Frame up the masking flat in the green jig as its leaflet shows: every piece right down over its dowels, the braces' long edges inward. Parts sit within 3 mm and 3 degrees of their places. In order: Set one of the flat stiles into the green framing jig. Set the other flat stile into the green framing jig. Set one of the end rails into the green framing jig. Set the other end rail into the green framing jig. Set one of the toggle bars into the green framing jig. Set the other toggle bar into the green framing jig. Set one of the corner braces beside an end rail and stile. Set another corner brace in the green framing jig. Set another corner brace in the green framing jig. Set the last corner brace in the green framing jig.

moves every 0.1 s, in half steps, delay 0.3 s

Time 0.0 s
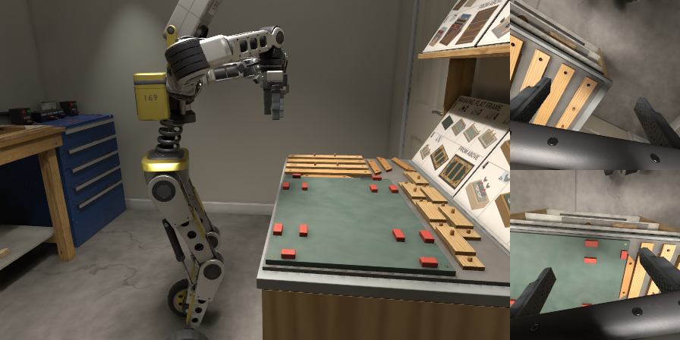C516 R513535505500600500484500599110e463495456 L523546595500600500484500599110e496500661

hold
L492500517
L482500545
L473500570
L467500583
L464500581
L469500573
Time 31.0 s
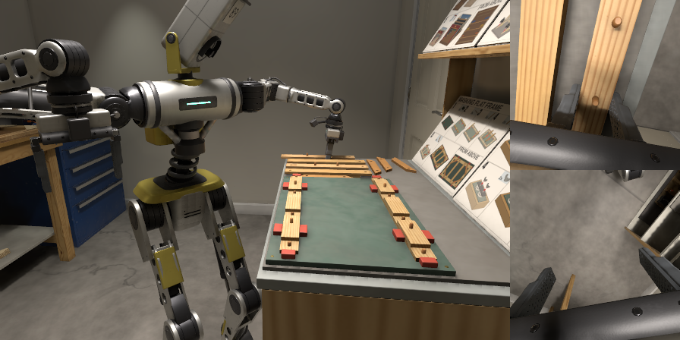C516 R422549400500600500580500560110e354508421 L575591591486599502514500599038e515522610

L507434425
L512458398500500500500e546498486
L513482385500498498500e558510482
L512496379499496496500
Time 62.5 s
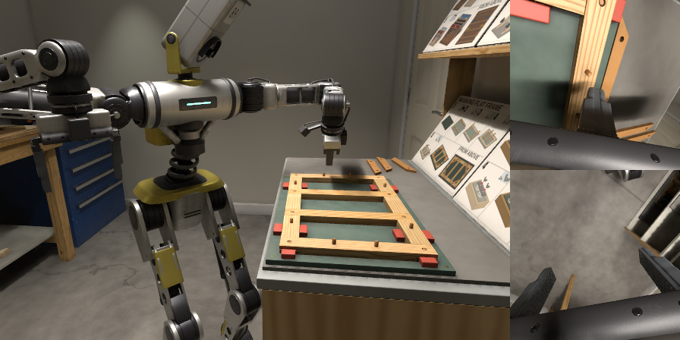C516 R422549400500600500580500560110e354508421 L560575520507589545513455588000e565523567

Re500498502 L502500530504500499500e488492523
hold
hold
L500500500
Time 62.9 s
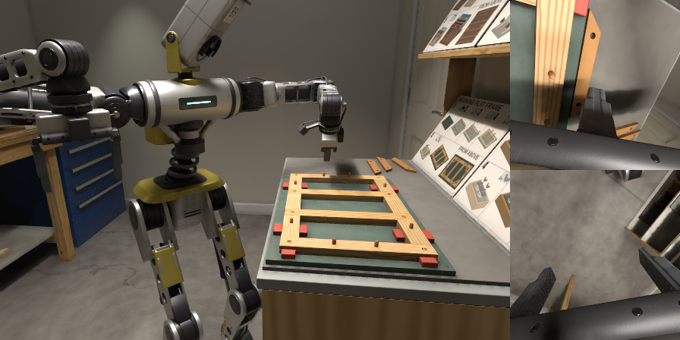C516 R422549400500600500580500560110e354508421 L561575529507587549513451586000e562521574

hold
L500512500
L500536500
L500554500
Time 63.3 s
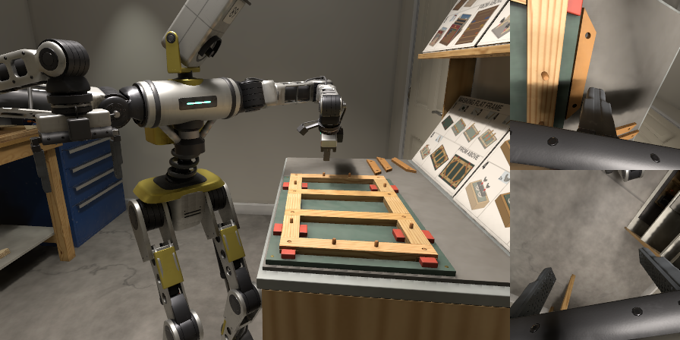C516 R422549400500600500580500560110e354508421 L561575529508587549513451586000e562521574

L500558500
L500548500
L500532500500500500500
L500518502
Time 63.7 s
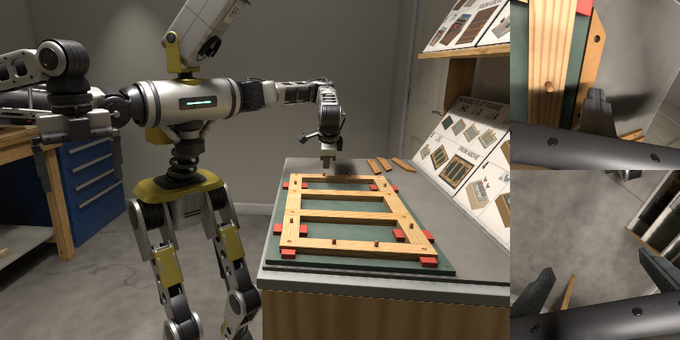C516 R422549400500600500580500560110e354508421 L561585529508587549513450586000e563522573

L502508508
L502502512
L504504518
L503502516
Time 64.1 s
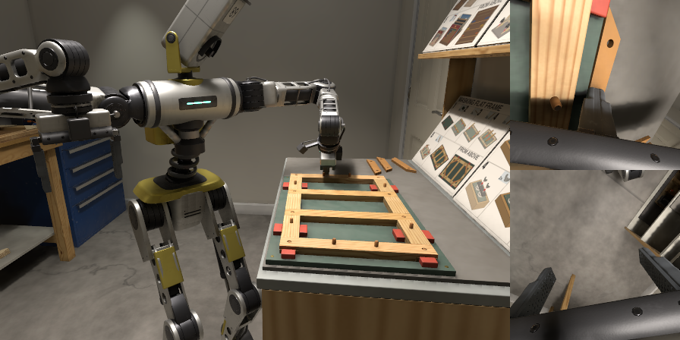C516 R422549400500600500580500560110e354508421 L561589530508587549513450586000e563522572

L501502516
L500502512
hold
L501498504
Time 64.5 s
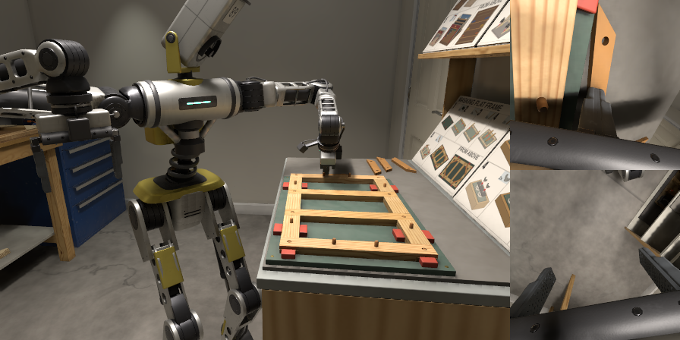C516 R422549400500600500580500560110e354508421 L561589533508587549513450586000e561523576

L500486502
L500480500
L500488500
hold
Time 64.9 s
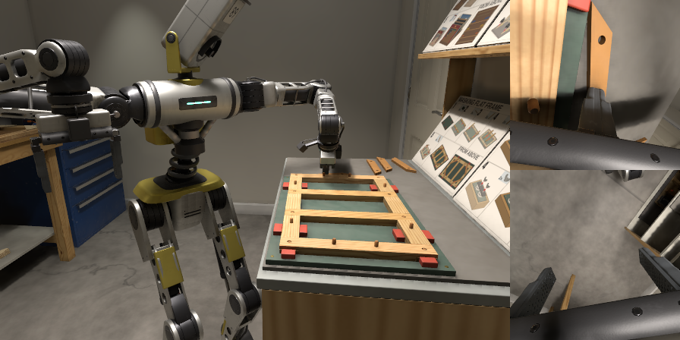C516 R422549400500600500580500560110e354508421 L561588534508587549513450586000e560523577

hold
L500472500496498503500
L500446500487494505500
L500450500468484513500e450524563
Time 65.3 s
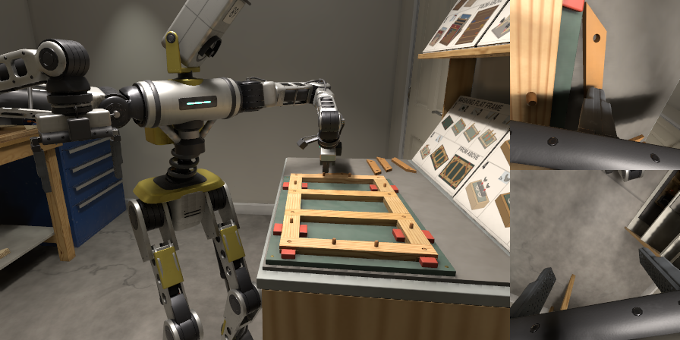C516 R422549400500600500580500560110e354508421 L561587534507587549513450586000e560523577

L501468504449474519538
L506484509439470521500e407542586
L511490514442472516500e407522574
L510494510465482507500e439510543
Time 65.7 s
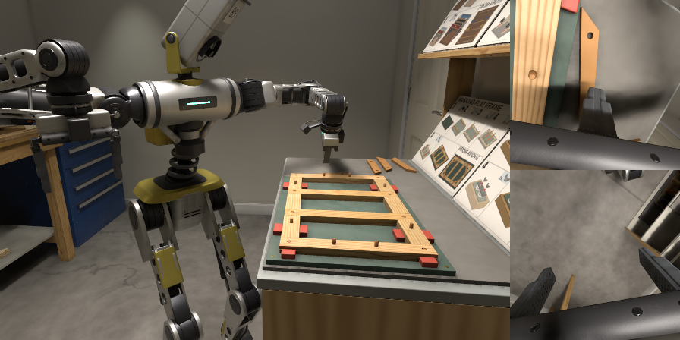C516 R422549400500600500580500560110e354508421 L562577534495596528505473596012e550528590

Le480504512
hold
hold
L500524502
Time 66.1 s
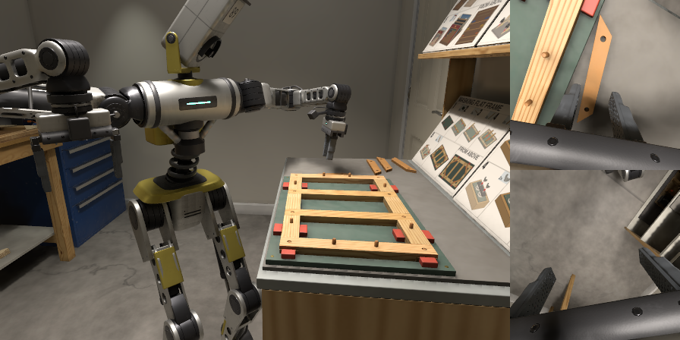C516 R422549400500600500580500560110e354508421 L563575536486599499493501600038e537531600

L500548502
L500560500
L500558500
L500546500
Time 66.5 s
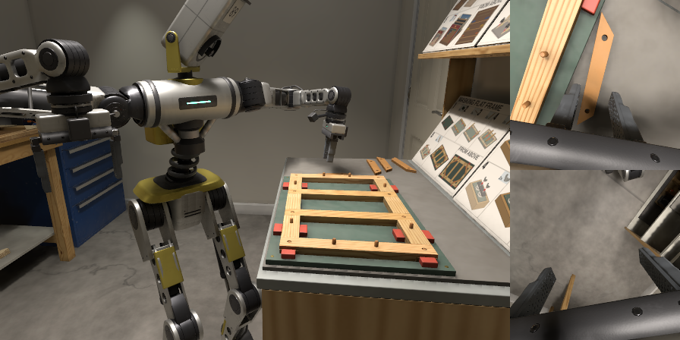C516 R422549400500600500580500560110e354508421 L563581536486599499493500600038e536530600

L500530500
L500516500
L500508500
Le498510500
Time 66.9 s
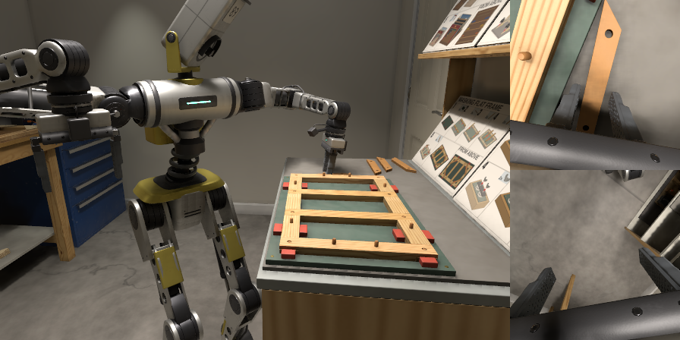C516 R422549400500600500580500560110e354508421 L563591536486599499493500600038e537529600

hold
hold
L500498500500500500462
hold
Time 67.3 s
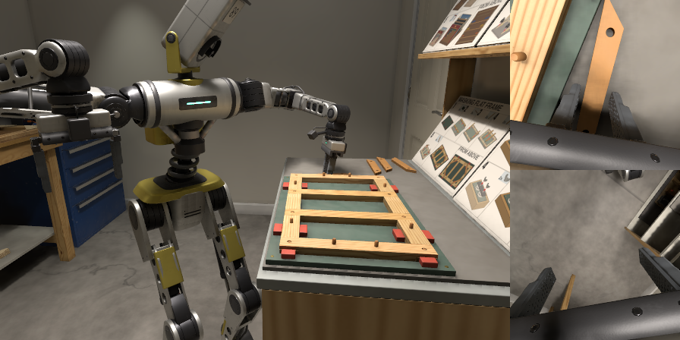C516 R422549400500600500580500560110e354508421 L563592536486599499493500600038e537530600

hold
hold
hold
hold
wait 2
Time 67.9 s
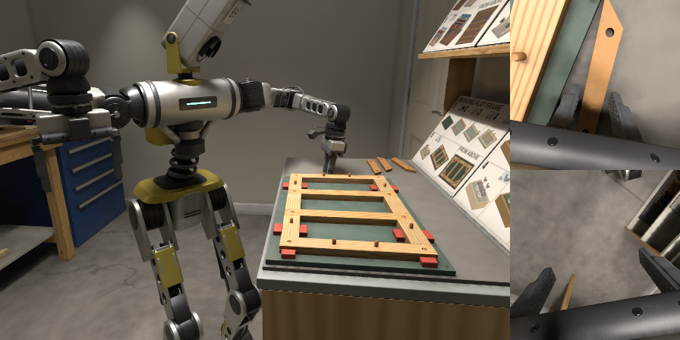C516 R422549400500600500580500560110e354508421 L563592536486599499493500600025e537530600

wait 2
L500466498
L494434493500496500500
L477426466500480500500
L458434435500460502500
L446458413500448502500
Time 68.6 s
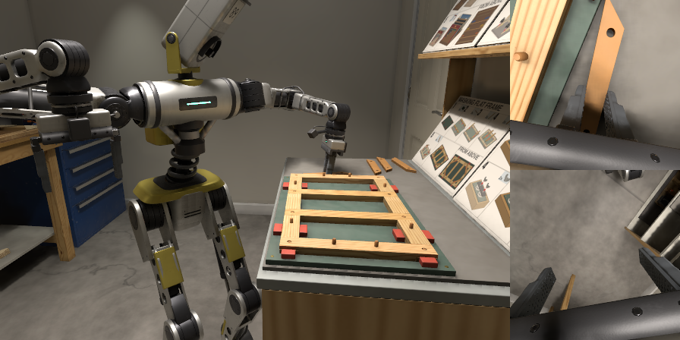C516 R422549400500600500580500560110e354508421 L563587536487599499493500600025e536530600

L440482404500444500500
L443494412500452500500
L453500430500464502500
L474502460498480502500
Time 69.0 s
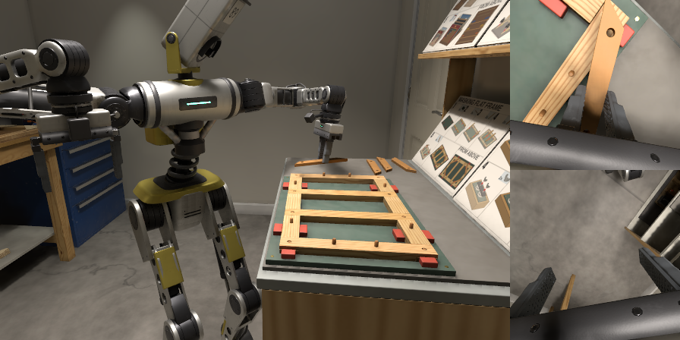C516 R422549400500600500580500560110e354508421 L554575521488599495462500593025e547527592

hold
hold
hold
L500500500
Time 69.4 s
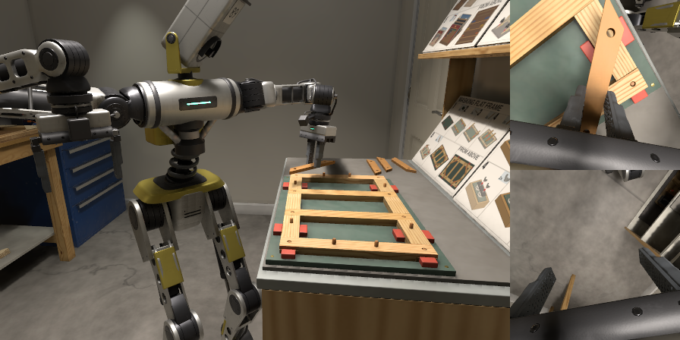C516 R422549400500600500580500560110e354508421 L546575508489599493443500582025e555524585

hold
L500510500500498500500
L502526500500494500500
L502532500500494500500
L500522498
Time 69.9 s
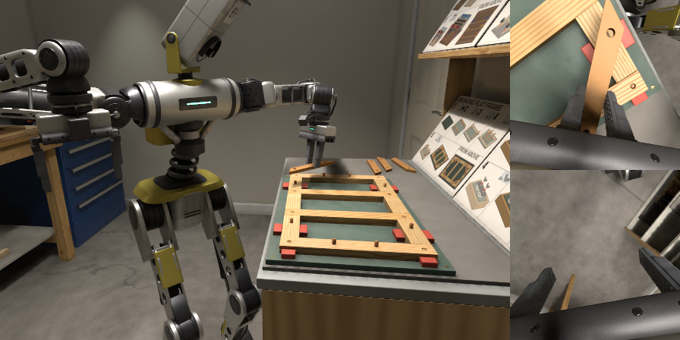C516 R422549400500600500580500560110e354508421 L546575508488599492443500582025e554524585

L500514498
L500510500500500498500
L500510500
L500512500
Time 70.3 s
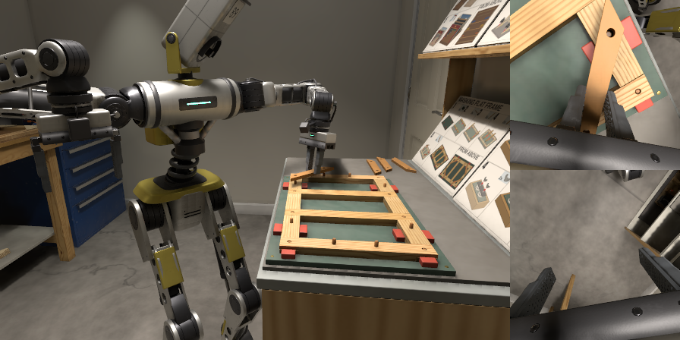C516 R422549400500600500580500560110e354508421 L546580508488599492440500580025e555524585

L500512500
L500512500
L500508500
hold
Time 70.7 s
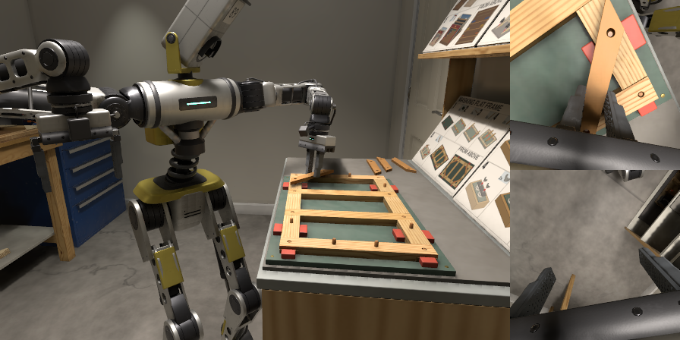C516 R422549400500600500580500560110e354508421 L546583508489599492440500580025e555524585

hold
L500502500500500500510
hold
hold
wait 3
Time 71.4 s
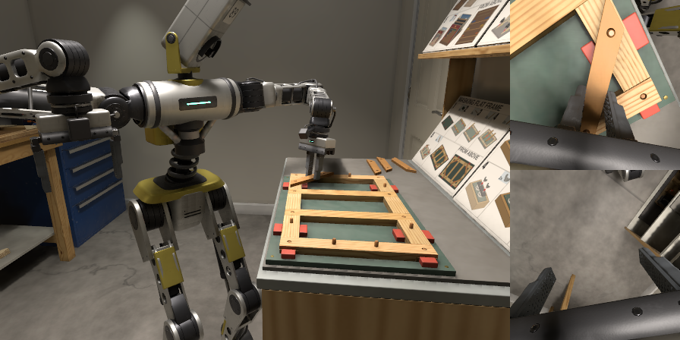C516 R422549400500600500580500560110e354508421 L546584508489599492440500580025e555524585

hold
hold
L500486500
L500464500
L500448500
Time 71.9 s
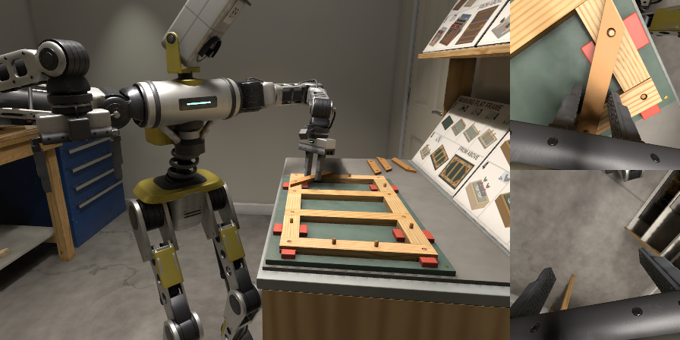C516 R422549400500600500580500560110e354508421 L546585508489599492440500580035e555524585

L500444500
L500456500
L500480500
hold
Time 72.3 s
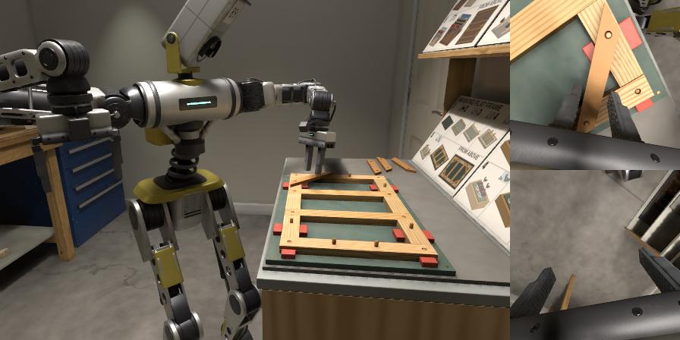C516 R422549400500600500580500560110e354508421 L546576508489599492440500580035e554523585

hold
B500500495
B500500481
B500500463
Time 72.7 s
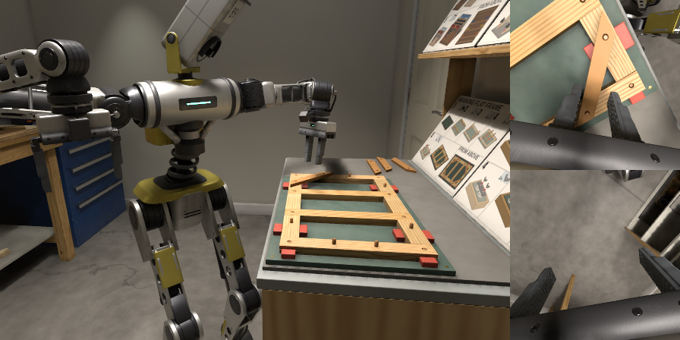C516 R422549400500600500580500560110e354508421 L546572508489599492440500580035e555523585

R498500500 L500500498 B500500451
B500500449
B500500458
R500500500 B500500476
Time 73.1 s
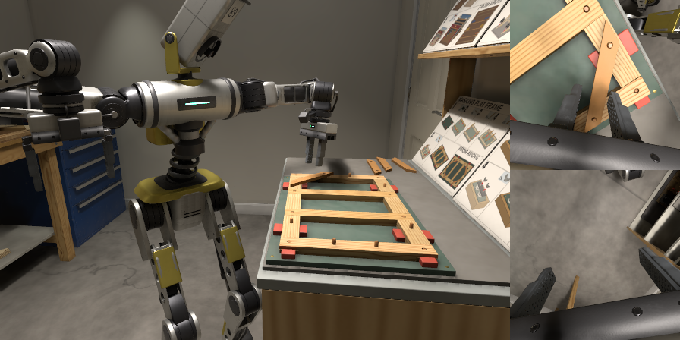C516 R413549402500600500584500553110e346508430 L545572501489599493447500585035e561523574

hold
R502500499 L501500502
hold
hold
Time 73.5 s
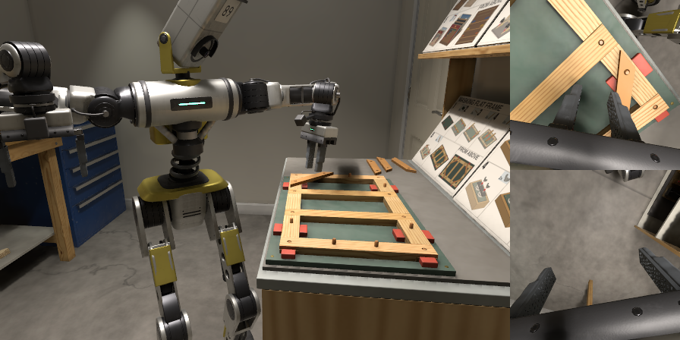C516 R401549406500600500590500544110e339509439 L543572490488599494456500590035e566523564

hold
L524502523500492500504
L550502549501484497500
L569504571503476497500
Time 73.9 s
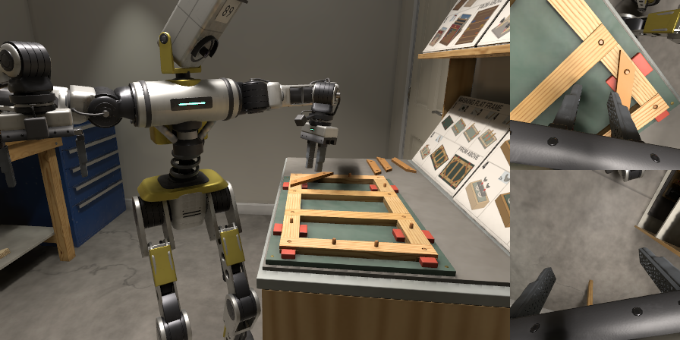C516 R402549406500600500589500545110e339508439 L543572490488599494455500590035e565523564

L581504579503470497500e436522573
L585506584503466497500e435520565
L586506586502464495500e439516552
L588504585504464494500e451510539
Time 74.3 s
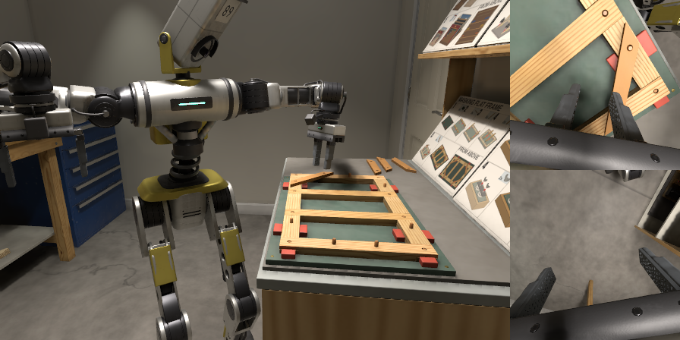C516 R402549406500600500589500545110e339508439 L557573504491599493441500580039e554527579

L588504585505462496500e465504525
L588506585507462495500e473502519
L588504585507462495500e485498510
L588504585506462498500e495494504
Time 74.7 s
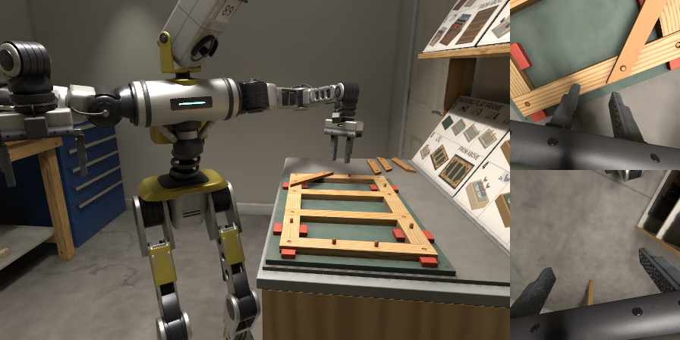C516 R402549406500600500590500545110e339508439 L574574521495600493423500564039e543530589

L587504588506464498500e502496499
L589504587505466496500
L587504582505468496500
L576504571506474498500
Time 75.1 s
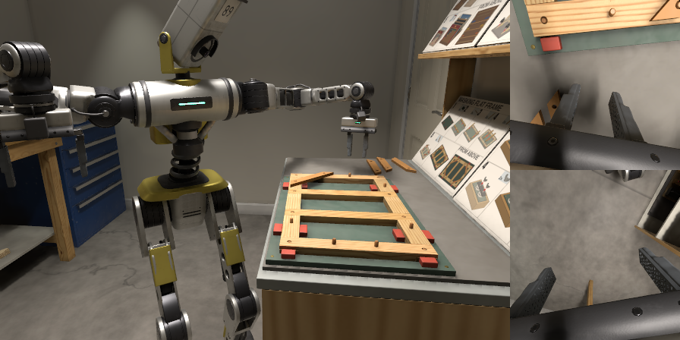C516 R402549406500600500589500545110e339508439 L593575541498600496408499539039e541529590

L559504556506480498500
L534502532
hold
hold
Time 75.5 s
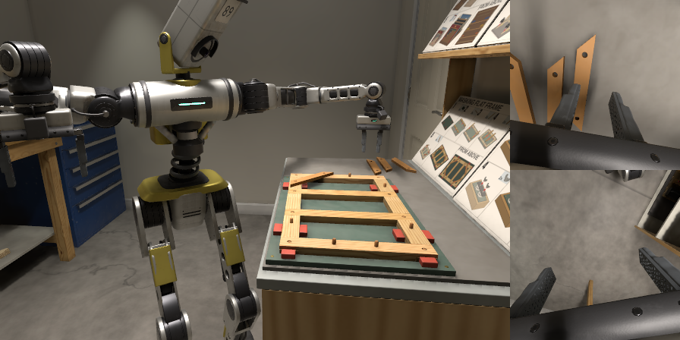C516 R402549406500600500589500545110e339508439 L610576558499600499402499518039e545527587

hold
hold
hold
L502522499500498500500
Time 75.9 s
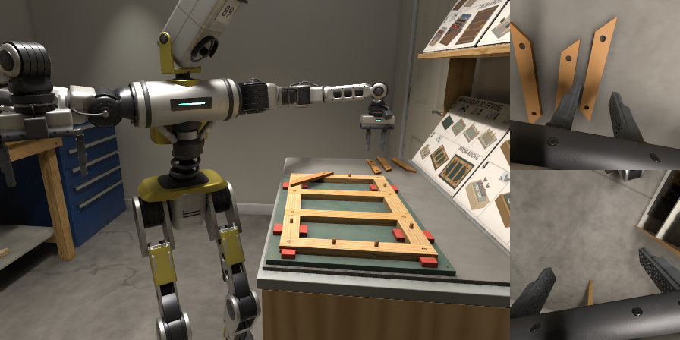C516 R402549406500600500590500545110e339508439 L612576561500600500401500516039e545527587

L502548499e501516497
L501560497
L499558498
L500546500
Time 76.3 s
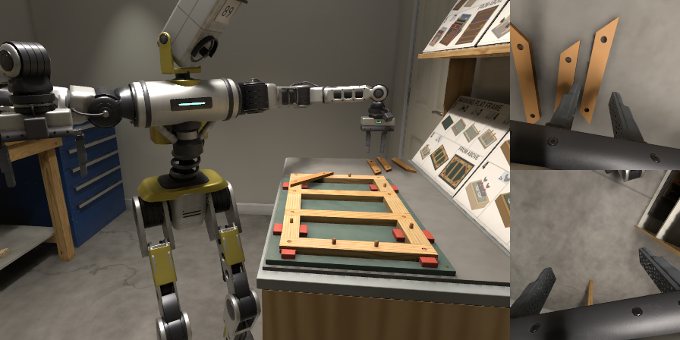C516 R402549406500600500589500545110e339508439 L613581560500600500401500515039e545528587

L500530500
L500516500
L500508500
hold
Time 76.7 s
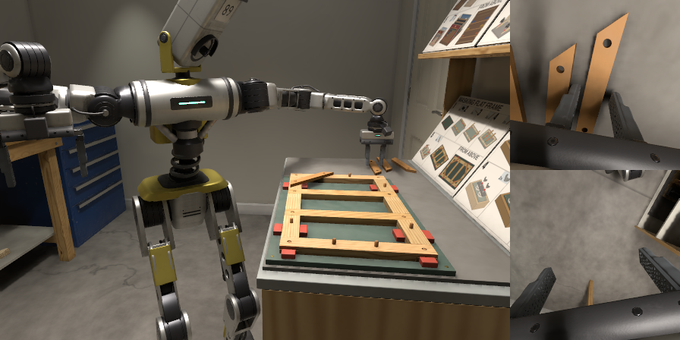C516 R402549406500600500589500545110e339508439 L613591560500600500401500515039e546530586

hold
L500498500500500500461
hold
L500500500
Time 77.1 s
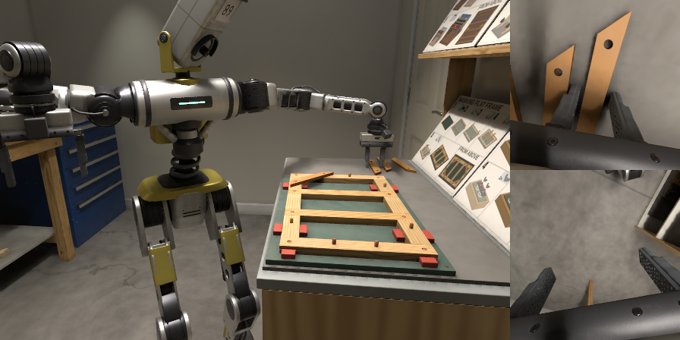C516 R402549406500600500589500545110e339508439 L613592560500600500401500515039e546530586

hold
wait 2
L500466500
L497434493
L487426462500504500500
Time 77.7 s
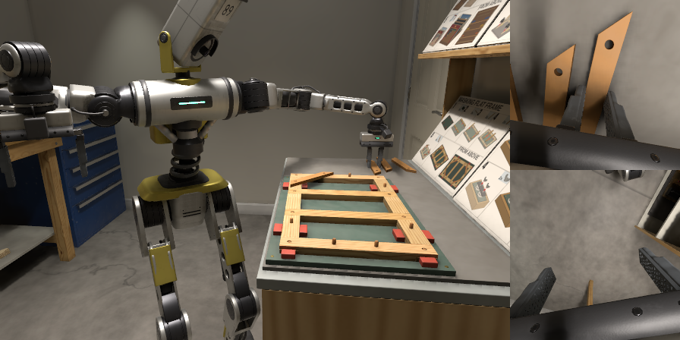C516 R402549406500600500589500545110e339508439 L613592560500600500401500515025e546530586

L480434428500510500500
L474458403501514502500e523496482
L471482389501514502500e534502471
L470494383500516500500
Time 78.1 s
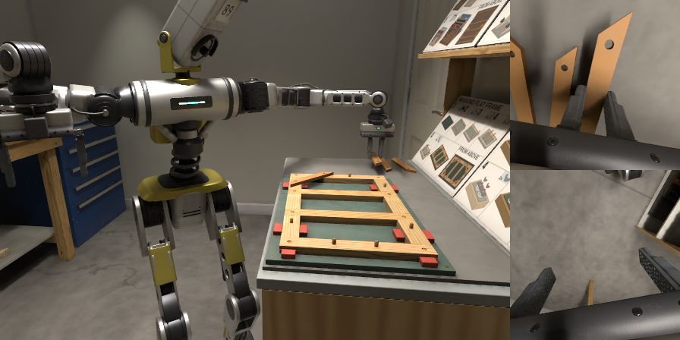C516 R402549406500600500590500545110e339508439 L611579555501600500401501517025e546527586

L468498383498518501500
L467500386498518501500
L469500385498518501500
L469500385500518500500
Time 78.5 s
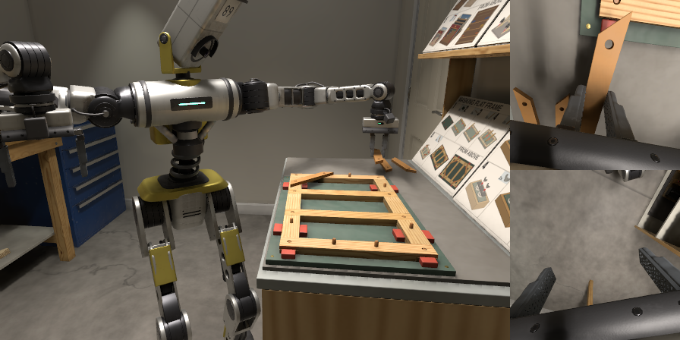C516 R402549406500600500589500545110e339508439 L604575527500600501405500530025e554526579

L468500383500518500500
L468500383500520500500
L469500385500520500500
L469500385498518501500
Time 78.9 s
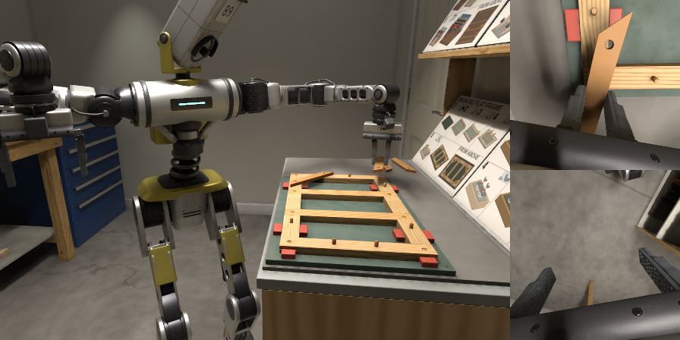C516 R402549406500600500589500545110e339508439 L598575505500600501409500542025e565523566

L469500385498518501500
L469500385500520500500e522486399
L469498385499520498500e515482397
L469498385497518499500
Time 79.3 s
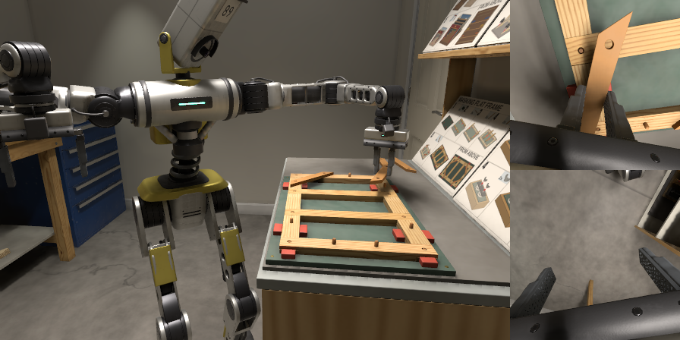C516 R402549406500600500589500545110e339508439 L591575479500600500416500554025e573521546

L469500385498518501500
L470500383500518500500
L470498383499516498500
L469500385499516498500
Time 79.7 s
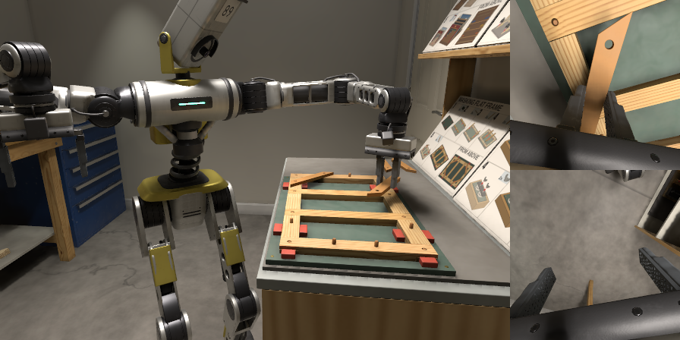C516 R402549406500600500589500545110e339508439 L584575453500600500425500566025e575518522

L470500387497514499500e458494390
L473498401498512501500
L480498422499510498500
L490500459
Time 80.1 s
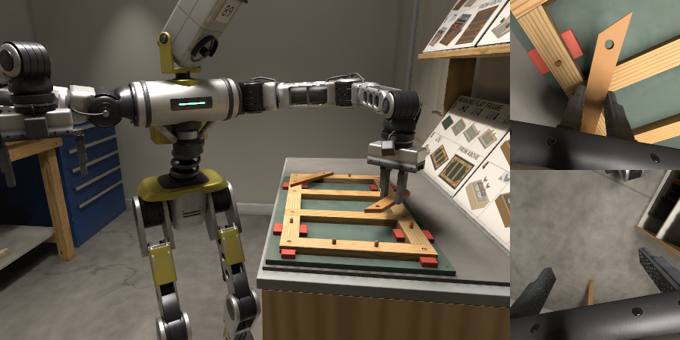C516 R402549406500600500589500545110e339508439 L577575428500600501434499575025e568517496

L499500487
L503500501498500501500
L501500502
L499502498
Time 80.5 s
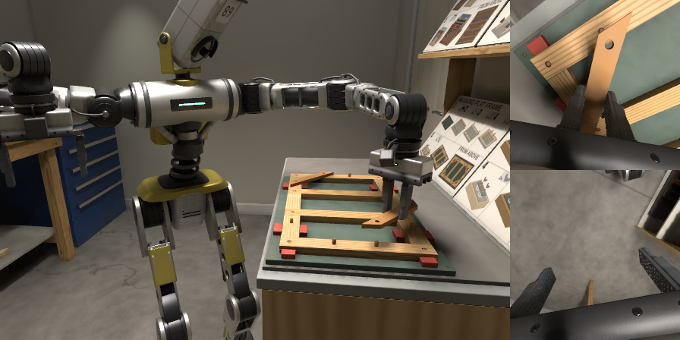C516 R402549406500600500589500545110e339508439 L573575414501600501438500579025e561518485

L497518486500504500500
L495534476500508500500
L497530482
L500516494
